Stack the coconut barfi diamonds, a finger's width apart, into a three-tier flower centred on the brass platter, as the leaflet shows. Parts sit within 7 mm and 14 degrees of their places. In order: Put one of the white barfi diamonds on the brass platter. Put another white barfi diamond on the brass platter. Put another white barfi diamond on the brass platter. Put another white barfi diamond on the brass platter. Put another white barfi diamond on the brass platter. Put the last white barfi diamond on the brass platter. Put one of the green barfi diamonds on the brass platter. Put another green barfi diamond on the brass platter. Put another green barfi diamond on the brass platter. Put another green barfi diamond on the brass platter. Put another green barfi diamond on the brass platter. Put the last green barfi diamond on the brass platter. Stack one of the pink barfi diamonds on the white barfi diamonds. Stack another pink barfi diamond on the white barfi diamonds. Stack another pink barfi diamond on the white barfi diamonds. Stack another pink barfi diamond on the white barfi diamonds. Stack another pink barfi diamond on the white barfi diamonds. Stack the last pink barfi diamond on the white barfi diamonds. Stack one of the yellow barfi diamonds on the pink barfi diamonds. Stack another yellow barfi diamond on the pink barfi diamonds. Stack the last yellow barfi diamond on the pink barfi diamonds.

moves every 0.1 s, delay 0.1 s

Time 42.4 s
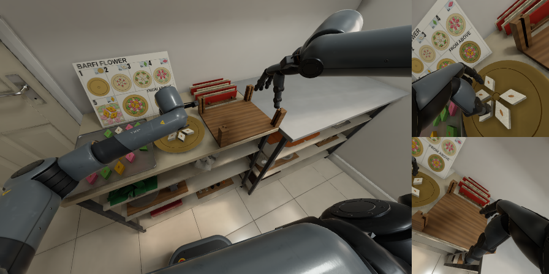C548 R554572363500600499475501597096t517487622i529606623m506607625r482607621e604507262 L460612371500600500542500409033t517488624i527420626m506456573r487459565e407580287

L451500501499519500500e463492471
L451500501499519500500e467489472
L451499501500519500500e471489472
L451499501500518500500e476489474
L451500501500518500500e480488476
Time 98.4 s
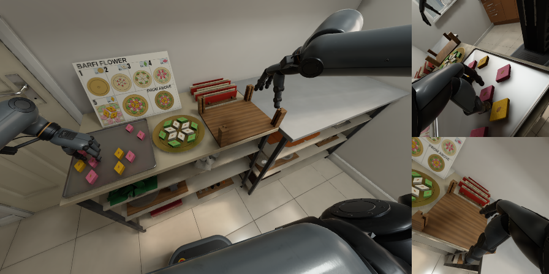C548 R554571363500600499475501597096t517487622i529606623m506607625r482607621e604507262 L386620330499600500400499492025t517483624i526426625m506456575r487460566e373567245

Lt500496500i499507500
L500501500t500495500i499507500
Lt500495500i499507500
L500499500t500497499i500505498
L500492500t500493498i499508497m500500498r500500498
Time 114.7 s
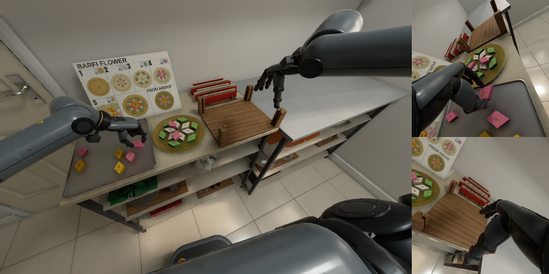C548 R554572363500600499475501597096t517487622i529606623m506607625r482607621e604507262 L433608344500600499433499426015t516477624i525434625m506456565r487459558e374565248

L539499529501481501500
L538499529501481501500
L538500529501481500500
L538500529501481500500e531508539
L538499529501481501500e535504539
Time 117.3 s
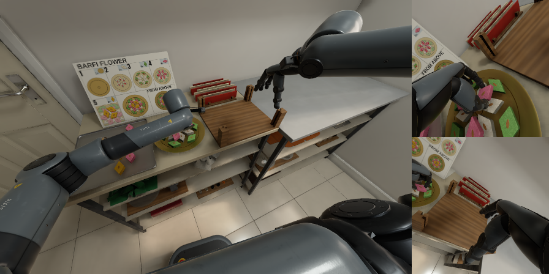C548 R554572363500600499475501597096t517487622i529606623m506607625r482607621e604507262 L476617377500600500510500400015t516477624i525435625m506456565r487459558e412578290

L500503500
hold
L500500500
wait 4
L500500500
hold
hold
hold
L500501500t502495499i500504499r500499500
L499502500t500499500i500501500r500499500
Lt500501500i500499500r500501500
Lt500501500i500499500r500501500
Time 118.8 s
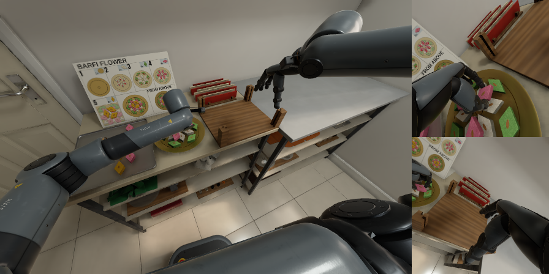C548 R554572363500600499475501597096t517487622i529606623m506607625r482607621e604507262 L476617377500600500510500400015t516477624i525434625m506456565r487458558e412579290

L500499500t500502500i500498500
L500495500t500503500i500498500
L500488500t501506500i501492500m500500502r500500502
L496484500500501500500t501509500i501488500m500500506r500501505
L481483500500504500500t501506500m500500506r500501506
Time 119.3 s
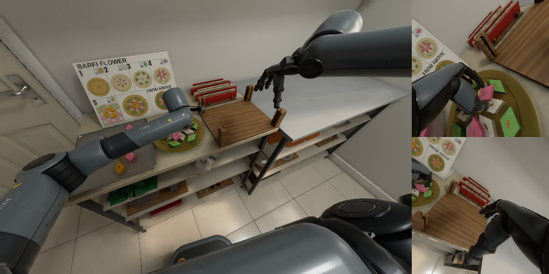C548 R554572363500600499475501597096t517487622i529606623m506607625r482607621e604507262 L476615377500600500510500400021t516481624i526430625m506456566r487459559e412578290

L464485500500508500500m500500506r500500505
L454492499500510500500m500500504r500500503
L450497499500511500500r500500502
L450500500499511500500e471492478
L450501500499510500500m500500501e474491479
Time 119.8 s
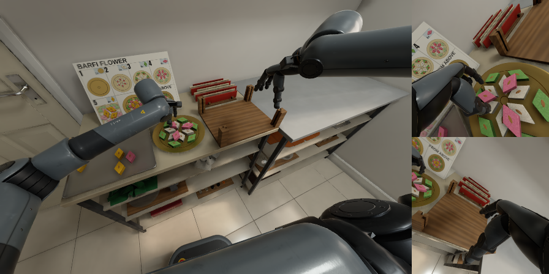C548 R554572363500600499475501597096t517487622i529606623m506607625r482607621e604507262 L457609377500600500495500400032t517487624i527420625m506457574r487460566e399575283

L450501500500510500500e477493479
L451501500500511499500e481493481
L449501500500511499500
L450501500500511500500
L450503500500511500500
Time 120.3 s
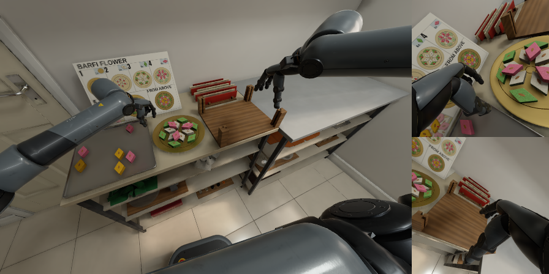C548 R554572363500600499475501597096t517487622i529606623m506607625r482607621e604507262 L429610378500600500474500403032t517487624i527420625m506457575r487460566e386571272

L452505500500510500500
L458509500500508500500
L467512500500506501500
L481512500500503501500
L494509500
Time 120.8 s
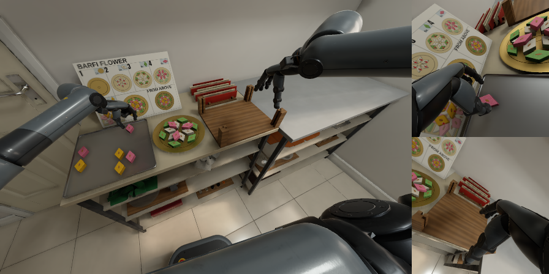C548 R554572363500600499475501597096t517487622i529606623m506607625r482607621e604507262 L405614378500600500458500409032t517487624i527420625m506457575r487460566e383570268

L499504500
hold
hold
L500504499t500497500i500503500
L501507499t500495500i500505500
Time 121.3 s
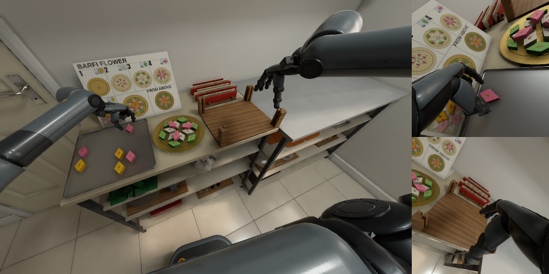C548 R554572363500600499475501597096t517487622i529606623m506607625r482607621e604507262 L404616378500600500458500409032t517487624i527420625m506457575r487460566e384570268

L501510499i500505500
L500510500t500496500i500506500
L500508500t500496500i500506500
L500505500t500496500i500506500
Lt500496500i500506500
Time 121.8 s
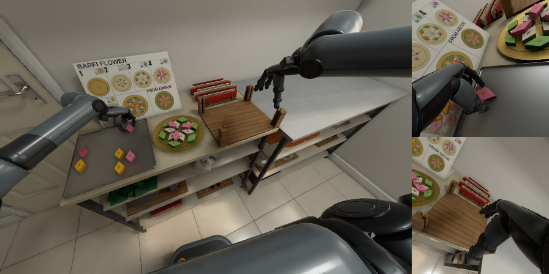C548 R554572363500600499475501597096t517487622i529606623m506607625r482607621e604507262 L404621378500600500458500409021t517481624i526429625m506457575r487460566e384572267

Lt500495500i500506500
Lt500495500i500506500
L500499500t500499499i500503499
L500492500t500496499i499506498m500500499r500500499
L501484500t501493498i500508497m500500497r500500497
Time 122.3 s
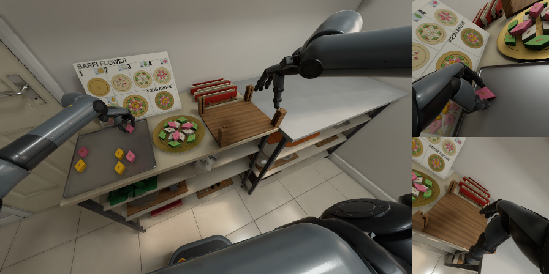C548 R554572363500600499475501597096t517487622i529606623m506607625r482607621e604507262 L404621378500600500458500409016t517478624i525434625m506457575r487460566e384573267

L505479500500502500500i500506498
L512478501499505500500t501492499i499506499m500500497r500500497
L523481503500507500500m500500497r500500497e503490509
L534487504500509499500t501493499m500500497r500500497
L542492505500510500500
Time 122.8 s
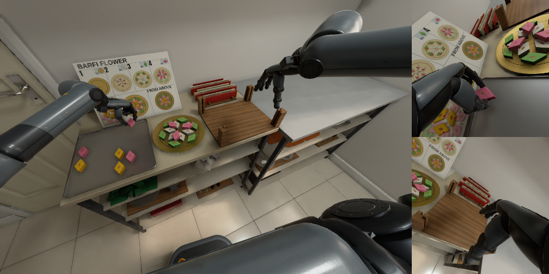C548 R554572363500600499475501597096t517487622i529606623m506607625r482607621e604507262 L411611379500600500450500413015t516477623i525434625m506456570r487460562e384568269

L547496505500510500500i499508498m500500497r500499498
L548499505500509500500
L549498506500509500500
L549498505500510500500m500499498r500499499
L549498505500510499500
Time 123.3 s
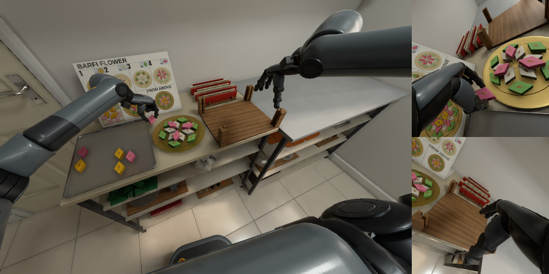C548 R554572363500600499475501597096t517487622i529606623m506607625r482607621e604507262 L435609381500600500437500423015t516477623i525435625m506456567r487459559e392569278

L549498505500509499500e521498519
L548498506500509500500e523496519
L543501505500510500500
L537505504500509500500
L526508503501507500500
